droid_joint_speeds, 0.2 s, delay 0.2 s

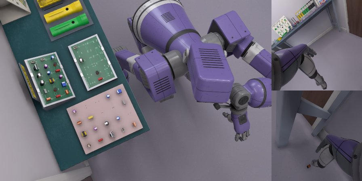R joints -1 12 11 82 -51 -26 112, 157 -422 127, 2 -4 -100, 46 -89 5, 17, tips 15 25 124, 15 70 126, 6 44 75, -10 41 66. L joints 145 25 -64 126 74 -115 92, 502 20 743, 0 0 -100, -100 0 0, 96, tips 15 12 123, 21 -106 124, 4 -106 125, -13 -107 122. Torso joints 22. Base. Camera 422 -422 2048, -18 10 -98, 43 90 2

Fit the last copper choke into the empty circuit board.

[0.28, 0.05, -0.16, -0.40, 0.12, -0.30, 0.46, 0.82, 0.000, 0.000, 0.000, 0.000, 0.000, 0.000, 0.000, 0.000, 0.000, 0.000, 0.000, 0.000, 0.00, 0.00, 0.00, 0.00, 0.00, 0.00, 0.00, 0.00, 0.000, 0.000, 0.000, 0.000, 0.000, 0.000, 0.000, 0.000, 0.000, 0.000, 0.000, 0.000, 0.002, 0.000, 0.000, 0.00]
